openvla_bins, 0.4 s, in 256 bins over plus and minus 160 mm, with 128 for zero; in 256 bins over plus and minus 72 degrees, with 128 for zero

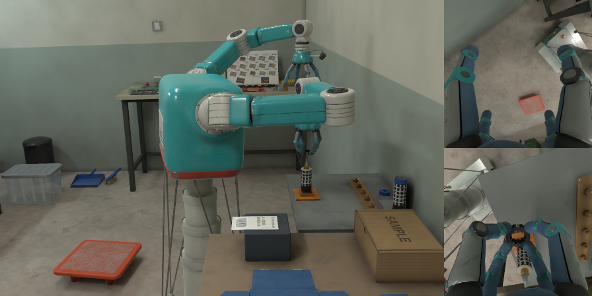R 292 8 1611, 4 96 28, 43 23 -87, 29, tips 0 -22 122, 22 0 123, 0 21 123, -21 0 123. L 334 -276 1961, 4 96 27, 19 26 -95, 126, tips 0 73 123, 73 0 123, 0 -73 123, -73 0 123. Base. Camera 583, -4 -96 -28

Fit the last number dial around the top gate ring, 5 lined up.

113 128 56 126 84 116 29 128 128 128 128 128 128 128 128 128 128 128 128 128 128 128 128 128 128 255 128 128 128 128 128 128 128 128 128 128 128 128 128 128 128
